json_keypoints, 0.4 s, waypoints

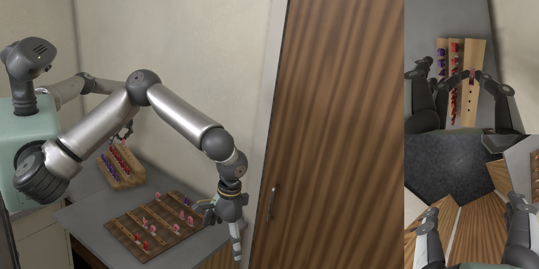R 501 -451 1297, 0 0 -100, 0 100 0, 126, tips 0 -75 145, 23 74 147, 0 74 147, -23 74 147. L 481 717 1022, -9 19 -98, 99 13 -7, 5, tips 0 13 144, 23 -78 145, 0 -9 146, -23 -78 145. Base. Camera 100 -1130 2006, 38 81 -45, 92 -40 5
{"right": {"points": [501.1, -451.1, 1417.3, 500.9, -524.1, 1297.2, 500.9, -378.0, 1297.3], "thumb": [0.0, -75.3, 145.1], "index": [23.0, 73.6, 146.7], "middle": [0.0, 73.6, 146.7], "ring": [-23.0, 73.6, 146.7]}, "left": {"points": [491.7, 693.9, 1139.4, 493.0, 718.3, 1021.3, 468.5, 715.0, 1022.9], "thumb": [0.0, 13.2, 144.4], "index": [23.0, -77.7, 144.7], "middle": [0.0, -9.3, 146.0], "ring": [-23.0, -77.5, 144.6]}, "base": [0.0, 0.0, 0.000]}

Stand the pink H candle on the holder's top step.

{"right": {"points": [501.3, -451.5, 1417.2, 501.2, -524.4, 1297.1, 501.2, -378.3, 1297.3]}, "left": {"points": [491.6, 691.6, 1139.1, 490.5, 716.1, 1021.2, 470.7, 713.1, 1022.5], "thumb": [0.0, 5.7, 141.2], "index": [23.0, -77.8, 144.6], "middle": [0.0, 3.7, 139.9], "ring": [-23.0, -77.6, 144.5]}, "base": [0.2, 0.2, 0.000]}
